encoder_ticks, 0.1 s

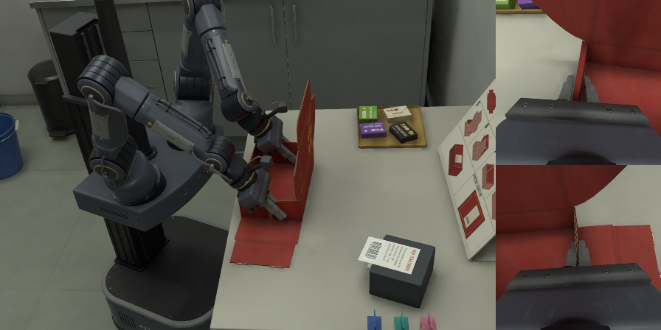R joints -12 23 -11 108 -15 14 -7, 556 -174 847, 59 19 -79, 30 -95 0, 2. L joints -52 37 -17 105 -55 52 93, 483 48 852, 52 32 -79, 38 -92 -12, 20. Torso joints 362. Base. Camera 1131 -1153 1885, -44 66 -61, 87 48 -10
1907,2309,1927,3279,1875,2207,1972,2,1457,2471,1857,3238,1418,2636,3109,20,362,0,0,2048

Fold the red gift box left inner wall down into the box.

1915,2307,1937,3281,1878,2212,1964,0,1455,2506,1847,3238,1409,2629,3144,17,360,0,0,2048
